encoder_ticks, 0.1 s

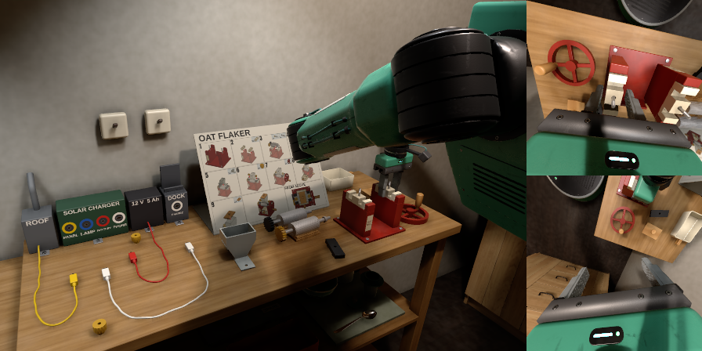R joints 98 55 -96 104 -85 90 -81, 579 -306 1192, -1 0 -100, 77 64 0, 100. L joints 63 1 -84 73 63 -88 82, 567 -112 959, 0 0 -100, -18 98 0, 42. Torso joints 812. Base. Camera -281 598 1447, 86 -31 -40, -32 -95 3
3166,2675,954,3228,1078,3067,1121,100,2768,2055,1098,2880,2761,1049,2979,42,812,0,0,2048

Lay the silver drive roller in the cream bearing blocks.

3166,2675,954,3229,1078,3067,1122,100,2771,2055,1101,2884,2763,1044,2980,42,812,0,0,2048
